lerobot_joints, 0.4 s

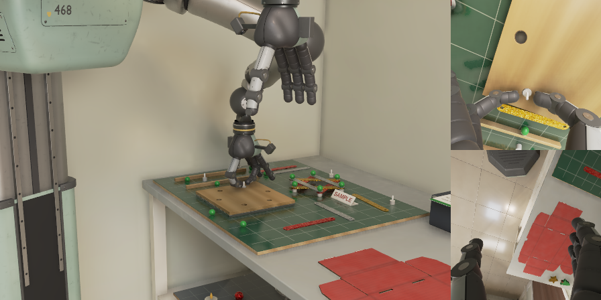R joints 118 -5 -108 88 -70 29 94, 476 97 351, 0 0 -100, 0 100 0, 126, tips 0 -75 145, 23 74 147, 0 74 147, -23 74 147. L joints 66 25 130 111 70 -31 -143, 112 535 27, 1 0 -100, -9 -100 0, 18, tips 0 19 129, 23 -98 133, 0 -16 131, -23 -99 133. Torso joints 875. Base. Camera 948 -688 487, -58 78 -24, 81 59 0
{"right_j1.pos": 118.0, "right_j2.pos": -5.1, "right_j3.pos": -108.2, "right_j4.pos": 87.9, "right_j5.pos": -70.2, "right_j6.pos": 28.5, "right_j7.pos": 93.5, "right_grip.pos": 100, "right_thumb_x.pos": 0.0, "right_thumb_y.pos": -75.3, "right_thumb_z.pos": 145.1, "right_index_x.pos": 23.0, "right_index_y.pos": 73.6, "right_index_z.pos": 146.7, "right_middle_x.pos": 0.0, "right_middle_y.pos": 73.6, "right_middle_z.pos": 146.7, "right_ring_x.pos": -23.0, "right_ring_y.pos": 73.6, "right_ring_z.pos": 146.7, "left_j1.pos": 66.4, "left_j2.pos": 24.5, "left_j3.pos": 130.1, "left_j4.pos": 111.2, "left_j5.pos": 69.9, "left_j6.pos": -31.1, "left_j7.pos": -143.0, "left_grip.pos": 14, "left_thumb_x.pos": 0.0, "left_thumb_y.pos": 18.9, "left_thumb_z.pos": 129.0, "left_index_x.pos": 23.0, "left_index_y.pos": -98.1, "left_index_z.pos": 133.2, "left_middle_x.pos": 0.0, "left_middle_y.pos": -16.5, "left_middle_z.pos": 130.5, "left_ring_x.pos": -23.0, "left_ring_y.pos": -98.9, "left_ring_z.pos": 132.6, "t1.pos": 874.7, "forward.pos": 0.0, "left.pos": 0.0, "turn_left.pos": 0.0}

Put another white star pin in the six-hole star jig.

{"right_j1.pos": 118.0, "right_j2.pos": -5.2, "right_j3.pos": -108.1, "right_j4.pos": 87.9, "right_j5.pos": -70.2, "right_j6.pos": 28.5, "right_j7.pos": 93.6, "right_grip.pos": 100, "right_thumb_x.pos": 0.0, "right_thumb_y.pos": -75.3, "right_thumb_z.pos": 145.1, "right_index_x.pos": 23.0, "right_index_y.pos": 73.6, "right_index_z.pos": 146.8, "right_middle_x.pos": 0.0, "right_middle_y.pos": 73.6, "right_middle_z.pos": 146.8, "right_ring_x.pos": -23.0, "right_ring_y.pos": 73.6, "right_ring_z.pos": 146.8, "left_j1.pos": 68.1, "left_j2.pos": 26.8, "left_j3.pos": 126.7, "left_j4.pos": 112.5, "left_j5.pos": 73.3, "left_j6.pos": -28.5, "left_j7.pos": -144.7, "left_grip.pos": 15, "left_thumb_x.pos": 0.0, "left_thumb_y.pos": 19.2, "left_thumb_z.pos": 129.0, "left_index_x.pos": 23.0, "left_index_y.pos": -102.1, "left_index_z.pos": 129.2, "left_middle_x.pos": 0.0, "left_middle_y.pos": -17.8, "left_middle_z.pos": 130.5, "left_ring_x.pos": -23.0, "left_ring_y.pos": -101.9, "left_ring_z.pos": 129.5, "t1.pos": 874.7, "forward.pos": 0.0, "left.pos": -0.1, "turn_left.pos": 0.0}
